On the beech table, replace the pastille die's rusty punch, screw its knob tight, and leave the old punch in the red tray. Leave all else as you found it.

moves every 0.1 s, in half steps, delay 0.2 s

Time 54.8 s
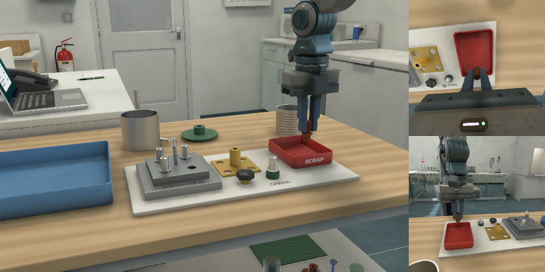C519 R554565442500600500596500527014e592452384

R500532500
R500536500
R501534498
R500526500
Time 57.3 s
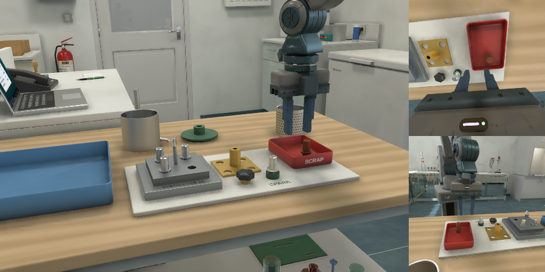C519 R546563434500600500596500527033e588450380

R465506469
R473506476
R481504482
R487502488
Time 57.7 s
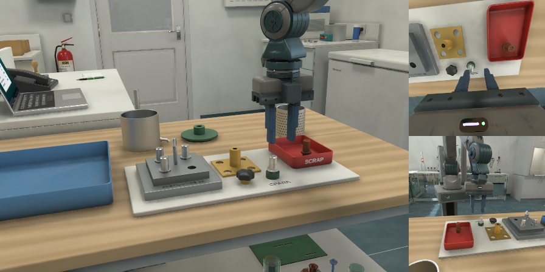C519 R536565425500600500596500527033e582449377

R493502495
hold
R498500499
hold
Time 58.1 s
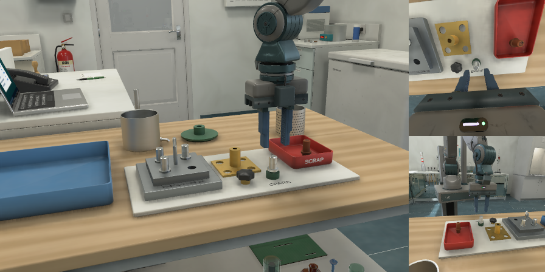C519 R533565422500600500596500527033e580449376

hold
hold
R499508504
R498520506
R498532506
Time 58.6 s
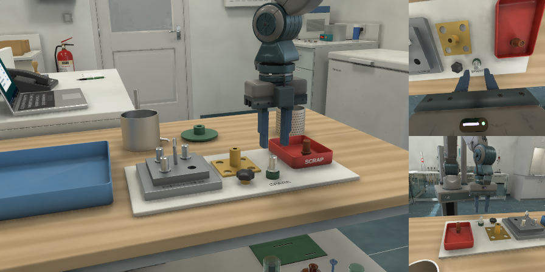C519 R532565422500600500596500527033e580449376

R499538504
R499534502
R499526502
R500518500
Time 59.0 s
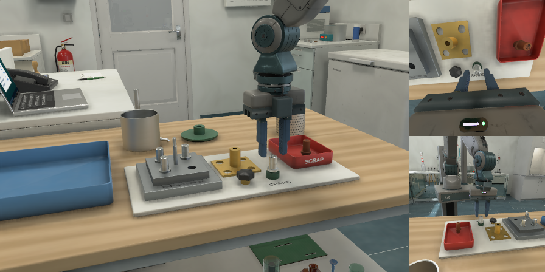C519 R532572423500600500596500527033e578452380

R500512500
hold
R500502500
R500502500500500500466
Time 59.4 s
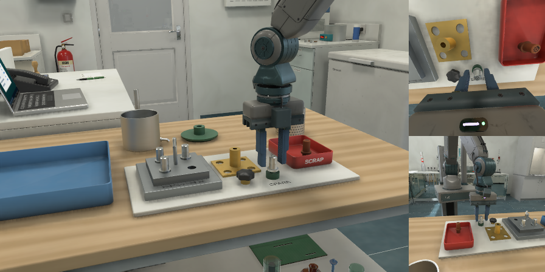C519 R532576423500600500596500527033e577454382

hold
R500500500
hold
hold
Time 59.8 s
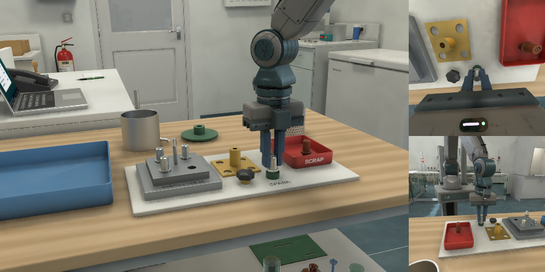C519 R532577423500600500596500527015e576455382

hold
R500494500
R500488500
R500478500
R500472500
R496458500
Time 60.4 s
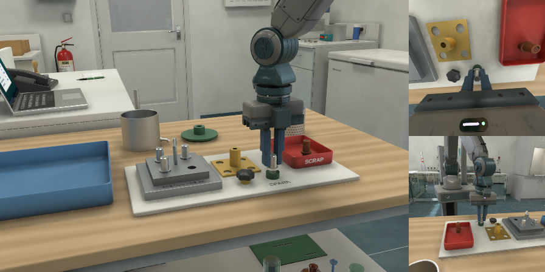C519 R532575423500600500596500527014e577454381

R487448499e514480482
R469446496
R448452494
R426466490
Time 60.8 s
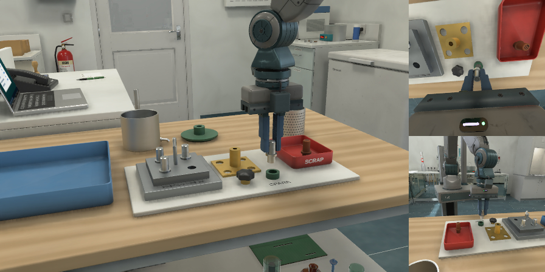C519 R530567423500600500596500527014e579450378

R413478491
R405492490
R401500488
R411506490
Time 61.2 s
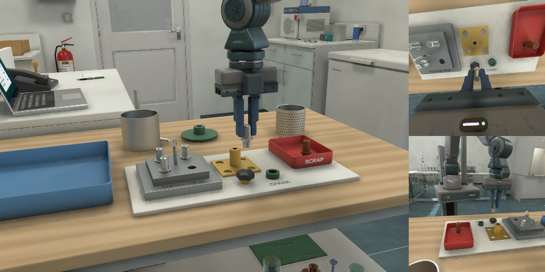C519 R516559421500600499596500527014e573451376

R426510492
R447514494
R463516496
R479516498
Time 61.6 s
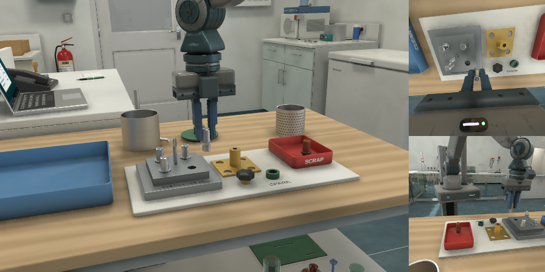C519 R497560418500600499596500527014e561458377

R490514498
R498510499
R500504500
hold
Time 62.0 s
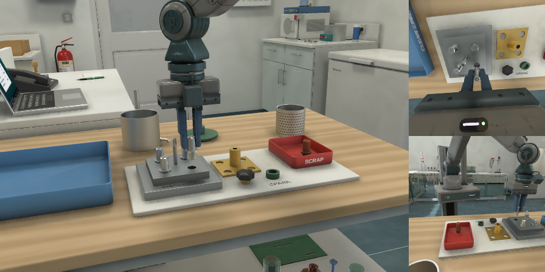C519 R491563418500600499596500527014e557462378

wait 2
R501500503
R501502507
R501504509
R500506504
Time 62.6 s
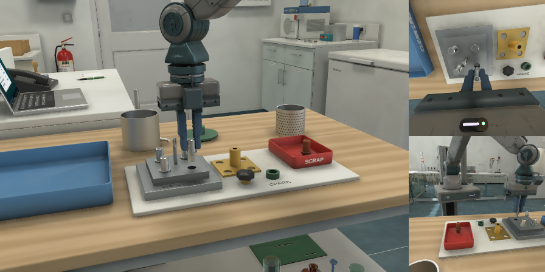C519 R491564418500600499596501527014e556462379

R500510500
R501512498
R500510500
R500510500
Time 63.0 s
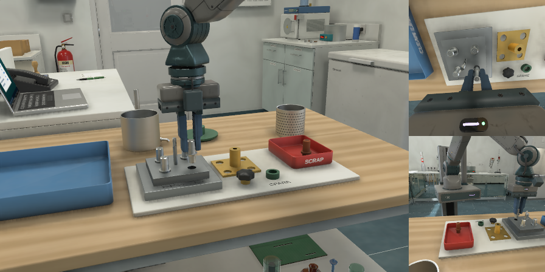C519 R491566419499600499596501527014e556463379

R500510500
R500510500
R500508500
R500510500
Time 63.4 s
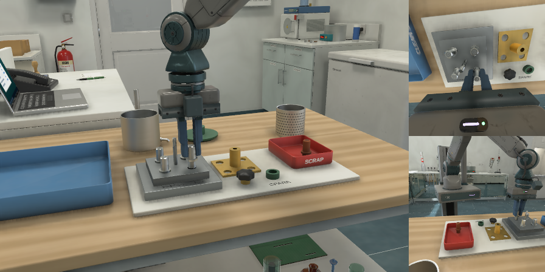C519 R491568419500600499596501527014e555464380

R500510500
R500510500
R501510498
R501510498
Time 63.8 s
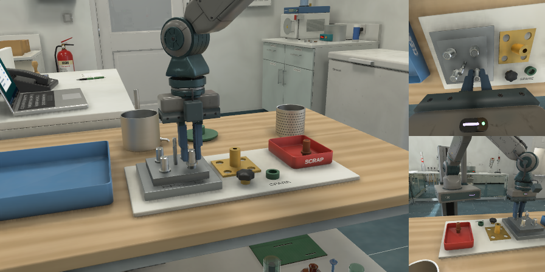C519 R491570419500600499596501527014e555465380

R500510500e501506507
R500512500e501508507
R500514500e500508504
R499500502
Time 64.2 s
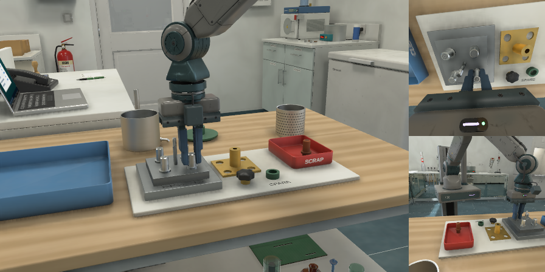C519 R491572419499600500596501527014e555466381

hold
hold
hold
hold
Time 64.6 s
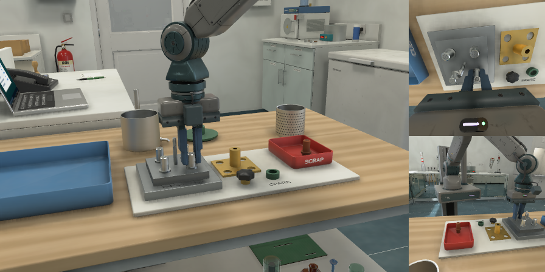C519 R491572419500600499596501527014e555466381

hold
R500502500500500500519
hold
R503500499
hold
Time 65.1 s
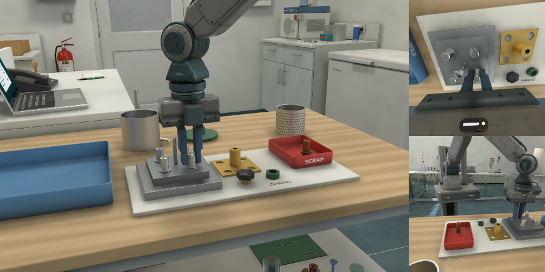C519 R491572419499600499596501527029e555466381

R500498500
R500492500
R500482500
R500470500
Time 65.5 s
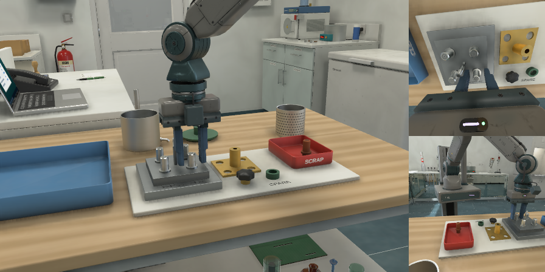C519 R491572419499600499596501527033e555466381

R501460503500500500508
R511456509
R525460519
R542474530
